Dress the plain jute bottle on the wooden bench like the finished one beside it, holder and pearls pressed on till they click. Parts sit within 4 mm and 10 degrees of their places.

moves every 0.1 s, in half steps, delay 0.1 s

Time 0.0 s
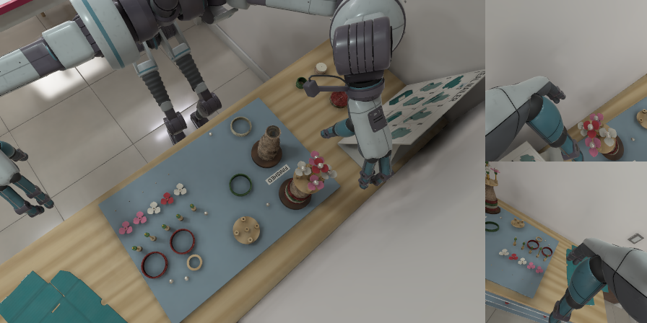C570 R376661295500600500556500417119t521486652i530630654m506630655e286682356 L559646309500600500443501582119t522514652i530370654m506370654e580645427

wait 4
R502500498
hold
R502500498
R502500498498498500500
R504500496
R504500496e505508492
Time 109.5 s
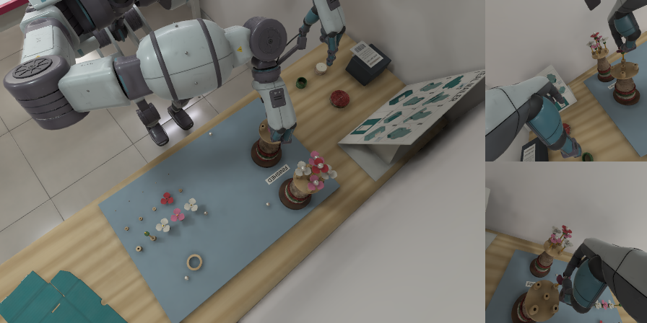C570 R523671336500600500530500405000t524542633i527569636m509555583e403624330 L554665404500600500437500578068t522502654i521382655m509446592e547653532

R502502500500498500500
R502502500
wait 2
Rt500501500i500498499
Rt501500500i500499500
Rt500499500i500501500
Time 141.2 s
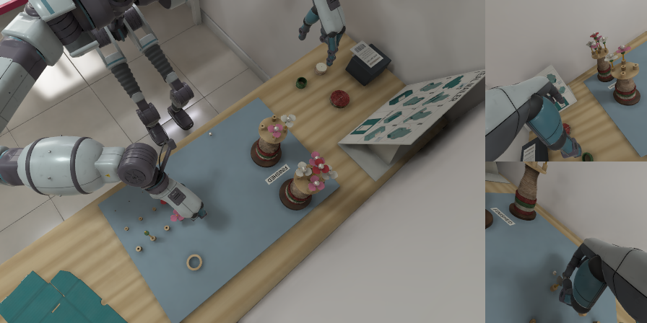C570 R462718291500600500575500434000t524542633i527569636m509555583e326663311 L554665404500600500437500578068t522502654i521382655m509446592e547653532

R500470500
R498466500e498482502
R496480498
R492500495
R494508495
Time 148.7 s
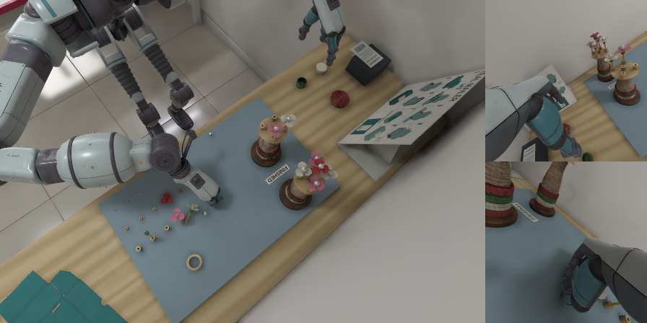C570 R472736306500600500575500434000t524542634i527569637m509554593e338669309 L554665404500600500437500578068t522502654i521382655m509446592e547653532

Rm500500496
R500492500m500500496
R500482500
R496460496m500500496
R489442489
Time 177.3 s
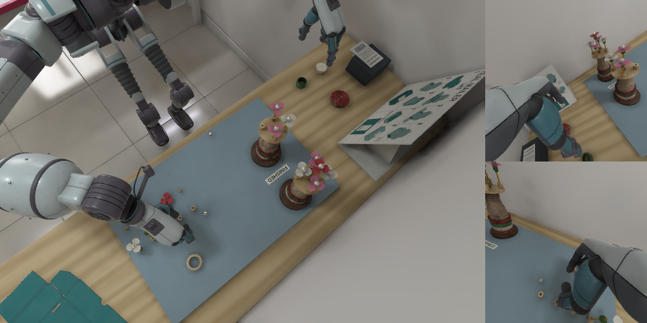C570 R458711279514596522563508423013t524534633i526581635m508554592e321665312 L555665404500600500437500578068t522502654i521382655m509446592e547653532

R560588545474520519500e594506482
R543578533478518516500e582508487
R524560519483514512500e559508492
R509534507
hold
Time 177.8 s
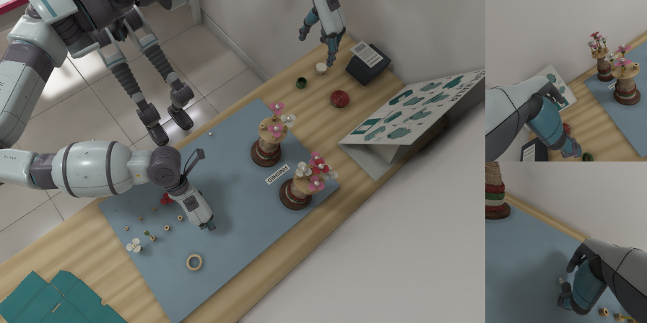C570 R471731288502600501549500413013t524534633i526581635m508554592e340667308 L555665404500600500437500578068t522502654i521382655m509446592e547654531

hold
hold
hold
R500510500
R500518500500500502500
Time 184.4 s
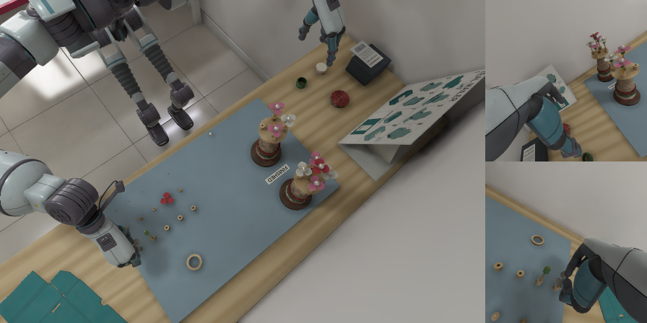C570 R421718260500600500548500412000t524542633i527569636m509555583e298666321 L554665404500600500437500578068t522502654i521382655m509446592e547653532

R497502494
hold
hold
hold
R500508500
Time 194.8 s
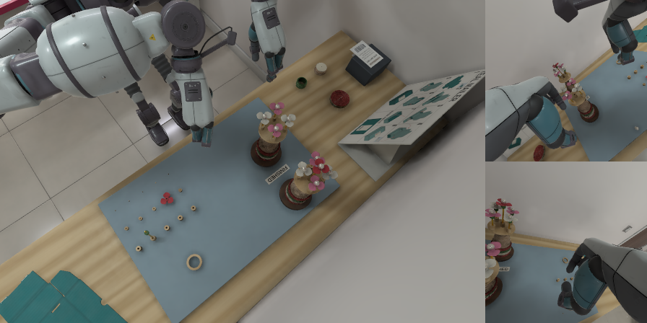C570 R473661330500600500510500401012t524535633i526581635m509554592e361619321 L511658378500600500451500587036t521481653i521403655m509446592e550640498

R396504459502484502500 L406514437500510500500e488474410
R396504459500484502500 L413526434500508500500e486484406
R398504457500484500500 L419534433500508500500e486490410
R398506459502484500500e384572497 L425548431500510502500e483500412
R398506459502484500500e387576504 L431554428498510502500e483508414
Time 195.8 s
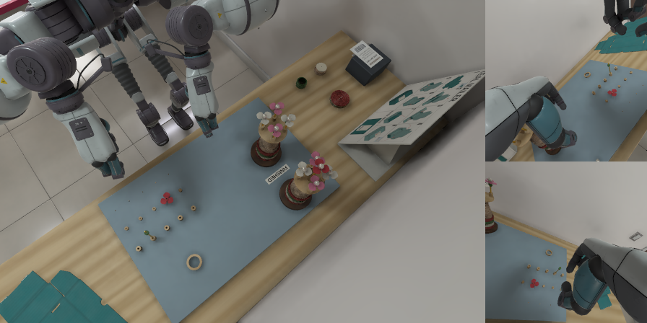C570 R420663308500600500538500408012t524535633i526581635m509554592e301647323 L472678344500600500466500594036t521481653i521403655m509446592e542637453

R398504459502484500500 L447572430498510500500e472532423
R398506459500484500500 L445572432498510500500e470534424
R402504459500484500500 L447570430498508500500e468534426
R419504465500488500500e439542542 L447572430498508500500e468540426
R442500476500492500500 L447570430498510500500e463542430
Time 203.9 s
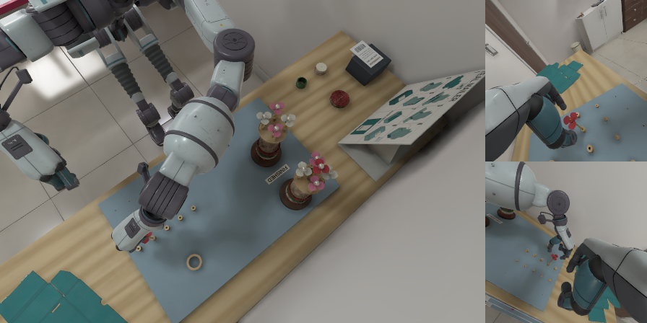C570 R396665302500600500565500424013t524535633i526582635m509554592e276661336 L432701270500600500575500567036t522481653i521403655m509446589e493662389

R574562560502476500500 L549438572500474500500m500500503e589446568
R576560561502476500500 L557450585500474500500e596450581
R574560558502476500500 L561456591500474502500e593450587
R572562558500476498500 L561458591502474502500e583454587
R572560556500476498500 L559454591502474502500e575454591
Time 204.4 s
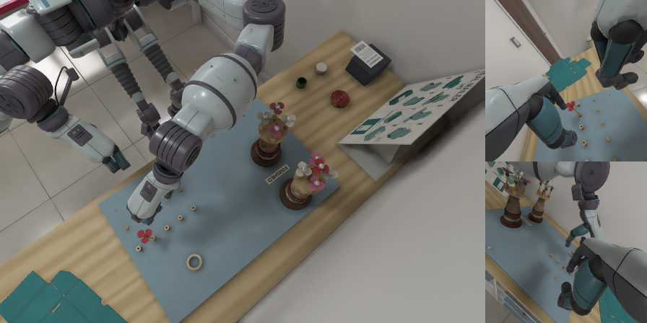C570 R415681317499600500579501439013t524535633i526582635m509554592e283661330 L445687289500600499558501582036t522481653i521403655m509446593e513648406

R570560556500476498500 L559456591502476500500e566456592
R572562558502476500500 L559456591502476500500e560458593
R572560558502478498500 L561458591502474500500e552458592
R572562558500478498500 L559458589502474500500e546460594
R572560556500476498500 L559456589502474500500e540462593
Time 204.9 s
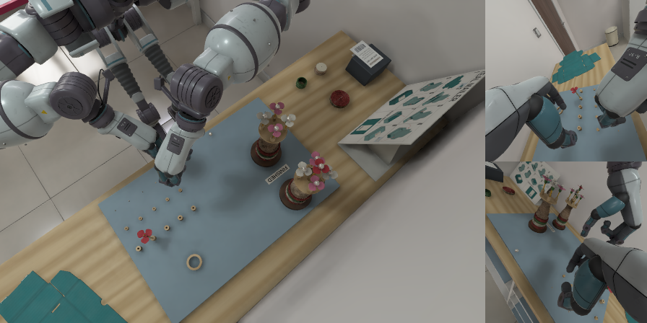C570 R434696331500600500590500456013t524535633i526582635m509554592e296661322 L460676313500600499538501593036t522481653i521403655m509446593e530637430

R572560556500476500500 L559458591502474500500e538466597
R572560556500476500500 L561458591502474500500e534468598
R572560558500478500500 L563460589502474500500e530474598
R572560556500478498500 L565464588502474500500e528486596
R572560556500476498500 L569470586502474500500e533514588
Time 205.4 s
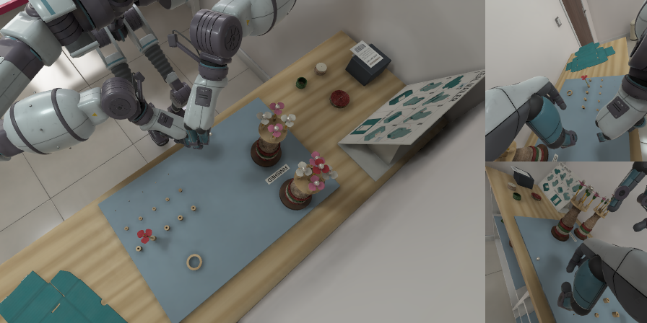C570 R452712346499600500597501476013t524535633i526582635m509554592e316664314 L475666335500600499515501599036t522481653i521403655m509446593e540629455

R572560556500476498500 L573476584502474500500e533524588
R572560556500476500500 L579484583502474500500e526518591
R569560552500478500500 L584490582502474498500e522516595
R548554539500484498500 L586496578502474500500e523538583
R526548521 L589500574502474500500e521544581
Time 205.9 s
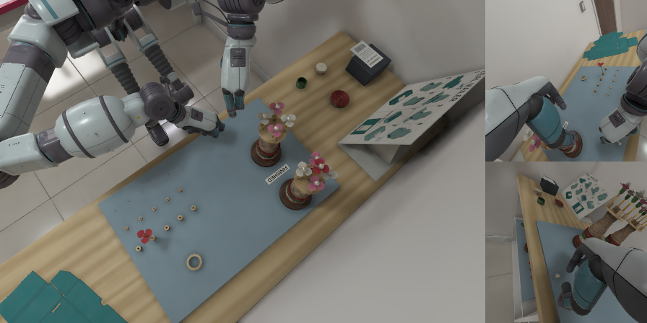C570 R471727360499600499600501496013t524535633i526582635m509554592e340670308 L495661357500600499492501600036t522481653i521403655m509446593e547632479

R509528507502498498500 L591506570502476500500e515538582
L589504570502476498500e507522585
L589506572502474498500e503520585
L591506572502474498500e501524583
L591506572502474500500e498524578
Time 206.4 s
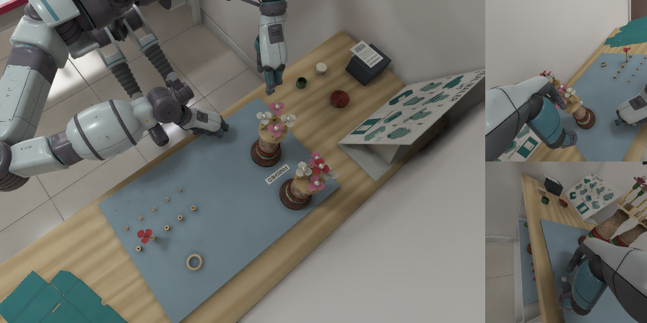C570 R473732361500600500600500498013t524535633i526582635m509554592e344674308 L517662375500600499470501595036t522481653i521403655m509446593e551641501

L593508570502474500500e496526578
L591506570500474498500e492524576
L591506572500474498500e493534566
L589506572502474498500e496544560
L587508570502474500500e492536553
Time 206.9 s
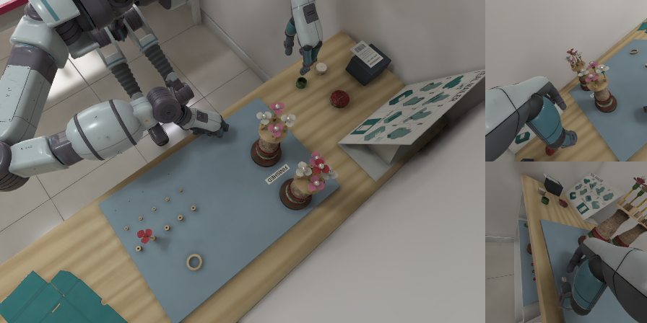C570 R473732361500600500600500498013t524535633i526582635m509554592e344674308 L541664393500600499449501586036t522481653i521403655m509446593e549649521

R500502500 L572508556502478500500e491524545
L552504542502484498500e492514533
L526500521500492498500e494502515
Le497498506
L500500498
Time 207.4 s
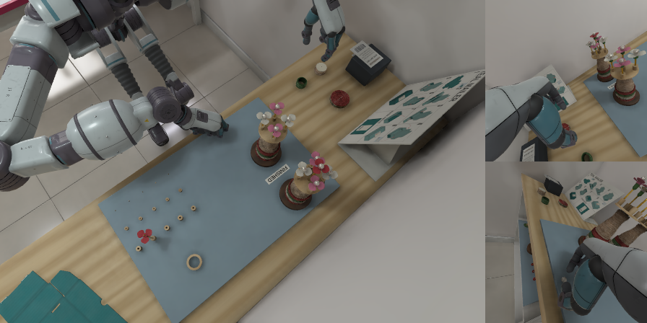C570 R473732361500600500600500498013t524535633i526582635m509554592e344674308 L554665405500600499437500578036t522481653i521403655m509446593e548655531

hold
hold
R502510500
R502518500
R502522500
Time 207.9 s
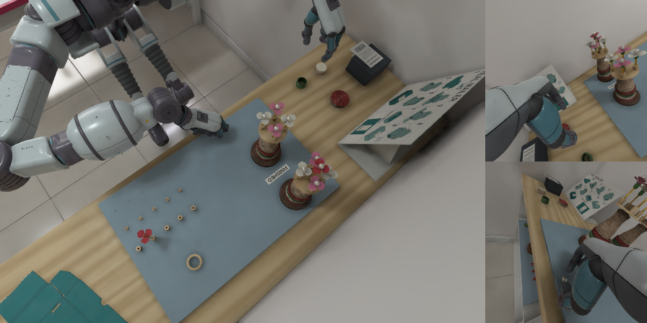C570 R473733361500600500600500498013t524535633i526582635m509554592e344674308 L554665404500600499437500578036t522481653i521403655m509446593e548654531

R500518500
R500512500
hold
hold
hold
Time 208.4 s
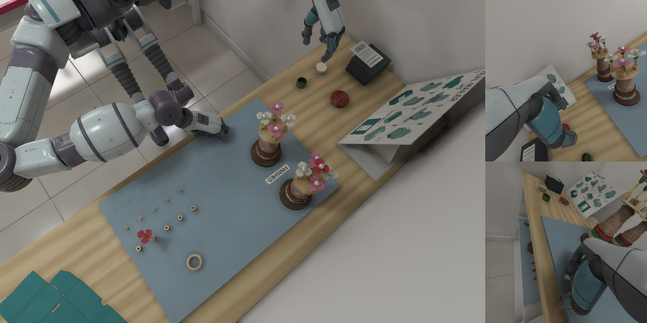C570 R473736361500600500600500498013t524535633i526582635m509554592e344677308 L554665404500600499437500578036t522481653i521403655m509446593e548654531

hold
R500502500
R500504500
hold
R500500500
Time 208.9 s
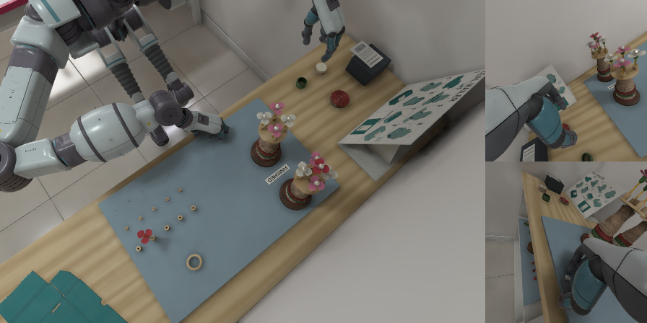C570 R473737361500600500600500498013t524535633i526581635m509554592e344677308 L554665404500600499437500578036t522481653i521403655m509446593e548654531

hold
hold
R500500500
hold
hold
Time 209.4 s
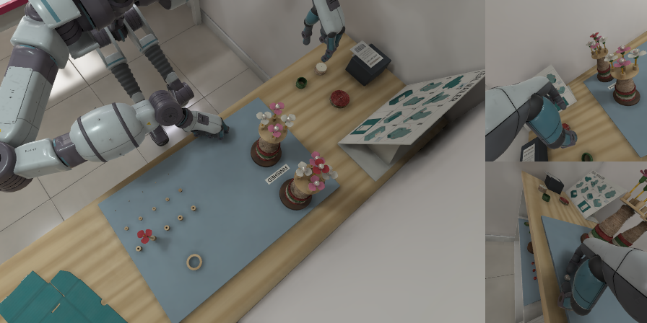C570 R473736361500600500600500498013t524535633i526582635m509554592e344677308 L554665404500600499437500578036t522481653i521403655m509446593e548654531

hold
hold
hold
R500498500t500503500i500498500
Rt500505500i500495500
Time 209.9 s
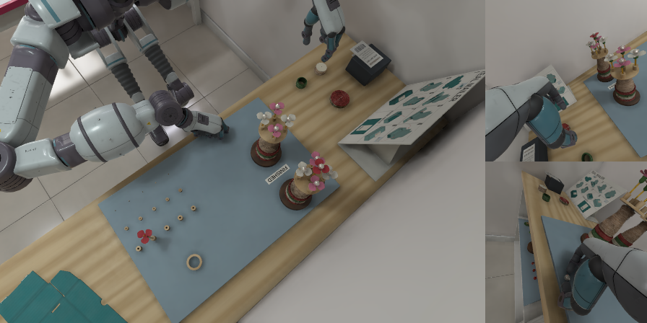C570 R473736361500600500600500498013t524535633i526582635m509554592e344677308 L554665404500600499437500578036t522481653i521403655m509446593e548654531

R502498498
Ri501495500
Ri501495500
Rt500501500i500495500
Rt500503500i500495500
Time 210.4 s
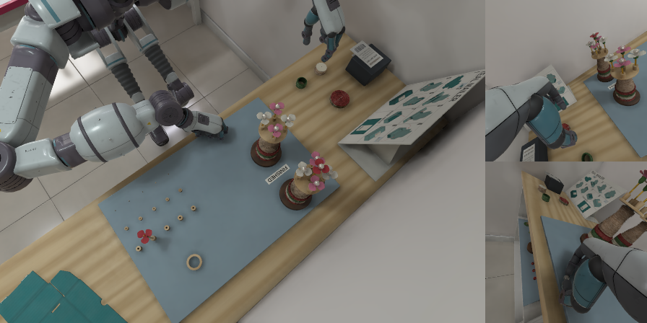C570 R473736361500600500600500498004t524540633i527574635m509554592e345677308 L554665404500600499437500578036t522481653i521403655m509446593e548654531

Rt500504500i500495500
Rt500504500i500495500
Rt500500499i500499500
Rt501502498i501498498m500500498
Rm500499496
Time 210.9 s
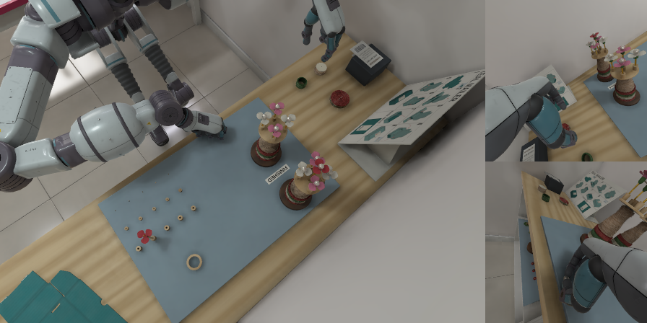C570 R473736361500600500600500498000t524542633i527570636m509554592e345677308 L554665404500600499437500578036t522481653i521403655m509446593e548654531

Rt501504499i501497499
R500498500i500497499m500500496
R500492502m500500496
R498484498t500503499
R493470487500502500500m500501497
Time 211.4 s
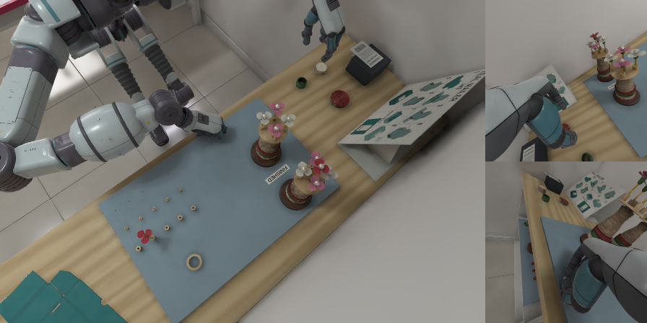C570 R473735361500600500600500498000t524542633i527569635m509554586e345676308 L554665404500600499437500578036t522481653i521403655m509446593e548654531

R487460470500504500500
R476460443500508500500
R465466416500510500500e431480509
R458472403500510500500e420482511
R458472401500510500500e428482514
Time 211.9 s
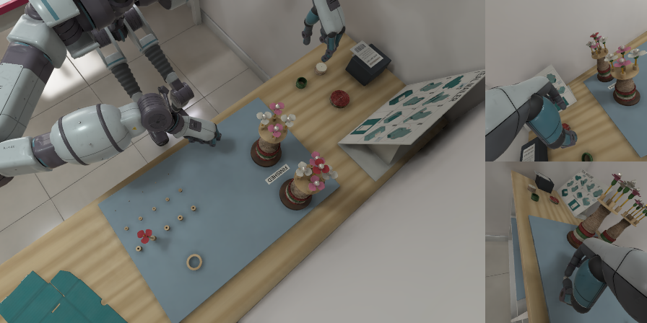C570 R467726348500600500600500492000t524543633i527569635m509555584e335672309 L554665404500600499437500578036t522481653i521403655m509446593e548654531

R458472403500510500500
R458470403500510500500
R458472403500510502500
R460472403500510502500
R460472403498510500500e454488515
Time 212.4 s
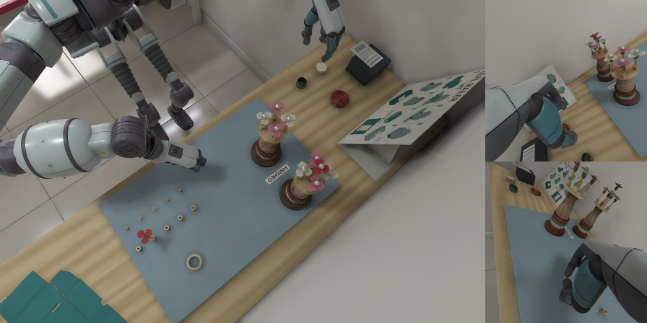C570 R456719323500600501599500484000t524543633i527569635m509555584e318670313 L554665404500600499437500578036t522481653i521403655m509446593e547654532

R458470401498510500500
R458470401498510500500
R458472403500510500500
R458472403500512500500
R460472403500510502500e481490508
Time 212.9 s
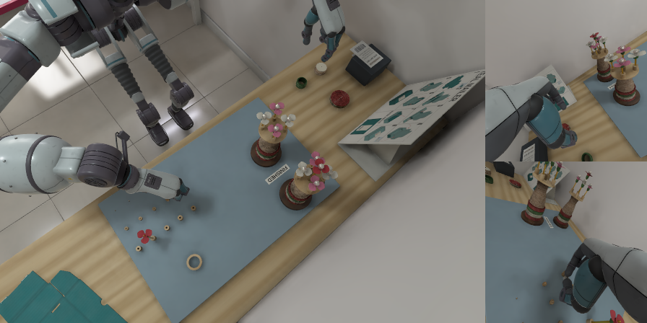C570 R445712298501600500597500475000t524543633i527570636m509555584e308669316 L554665404500600499437500578036t522481653i521403655m509446593e547654531

R460470401498510502500e485488506
R458470401498510500500e485492506
R458472403500510500500e489494505
R462474407500510500500
R472488429498508500500
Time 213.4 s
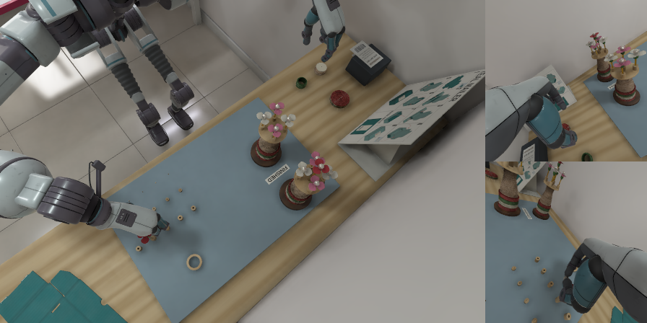C570 R434705274500600501594500467000t524543633i527570636m509555584e304667318 L554665404500600499437500578036t522481653i521403655m509446593e548655531

R481504454
R490510479498502502500
hold
hold
hold
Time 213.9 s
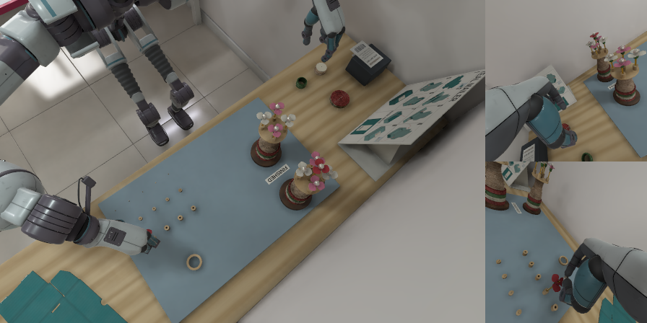C570 R431705265500600500593500464000t524543633i527570636m509555584e304667318 L554665404500600499437500578036t522481653i521403655m509446593e548654531

hold
R497506512
R496514522
R496516516
R502512502
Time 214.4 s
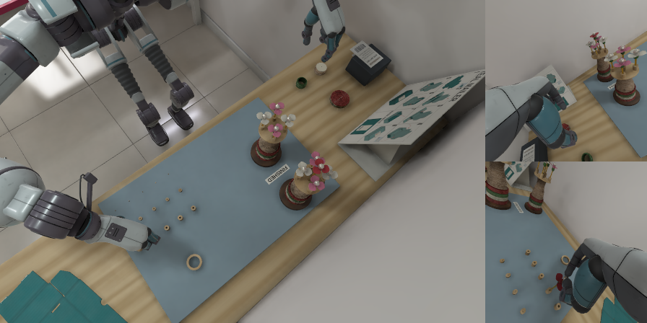C570 R430706268500600500593500464000t524543633i527570636m509555584e302668319 L554665404500600499437500578036t522481653i521403655m509446593e548654531

R505510494
R505510492
R505510494
R505510494
hold
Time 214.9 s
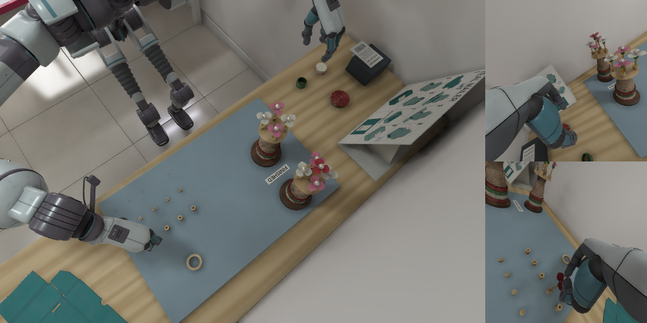C570 R431709267500600500593500464000t524543633i527570635m509555584e303668319 L554665404500600499437500578036t522481653i521403655m509446593e548654531

hold
hold
hold
R498506502
R498512502t501502500
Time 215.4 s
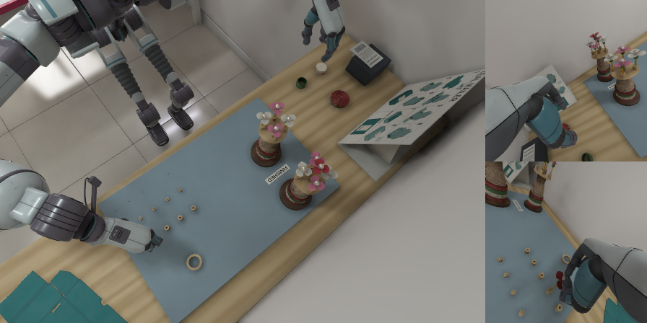C570 R431709266500600500593500464000t524543633i527569635m509555584e303669318 L554665404500600499437500578036t522481653i521403655m509446593e548654531

R498516502m500500501
R500518500
R500516500
hold
Rt500502500
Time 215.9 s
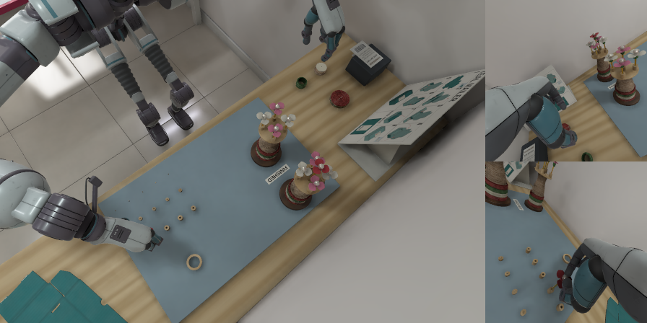C570 R431711267500600500593500464000t524543633i527568634m509555585e303669319 L554665404500600499437500578036t522481653i521403655m509446593e548654531

hold
Rm500500499
R498508498
R498498498
R500482498e500490500
R500462500e502480500
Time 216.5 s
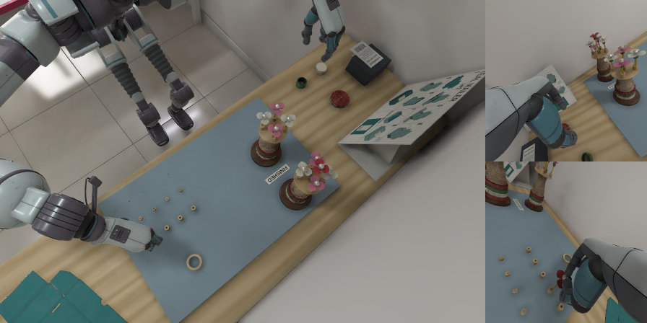C570 R431711267500600500593500464000t524543633i527568635m509555584e303669319 L554665404500600499437500578036t522481653i521403655m509446593e548654531

R507444507
R518434516m500500501
R537434532
R556430544
R566428555e548464483
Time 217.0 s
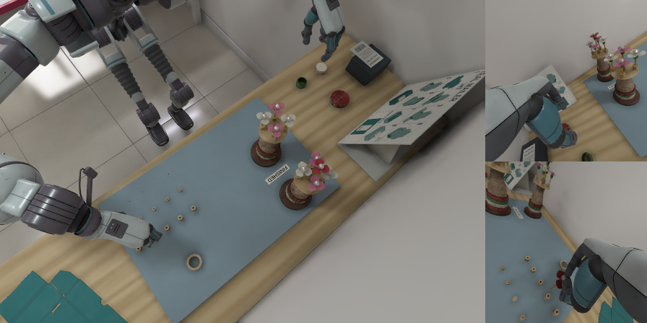C570 R434698270500600500593500464000t524543634i527568635m509555584e306665317 L554665404500600499437500578036t522481653i521403655m509446593e547654531

R570428560
R570426560
R570428560
R570428558e564458489
R568430558e567454491
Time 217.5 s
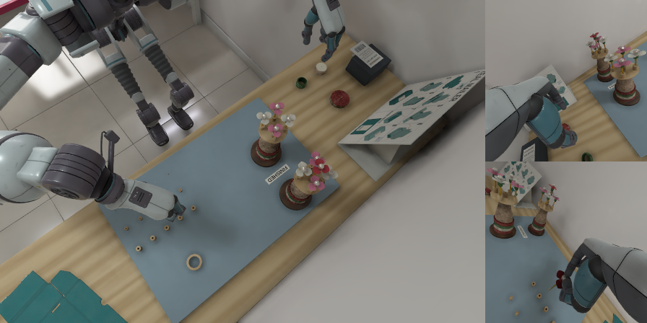C570 R452679284500600500593500464000t524543634i527568635m509555585e320656313 L554665404500600499437500578036t522481653i521403655m509446593e548654531

R568426558e567450495
R570430560
R570428560
R570428560
R568428560e574448508
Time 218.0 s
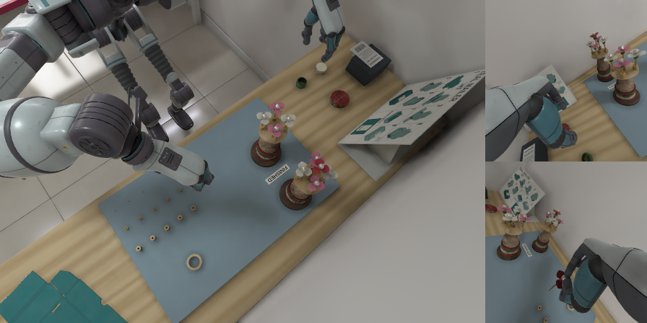C570 R470661299500600500593500464000t524543634i527568635m509555585e338645312 L554665404500600500437500578036t522481653i521403655m509446593e548654531

R570428560e575446512
R570428560e579444517
R572432560e580450519
R576438563498500500500e582450523
R579450567e584458525
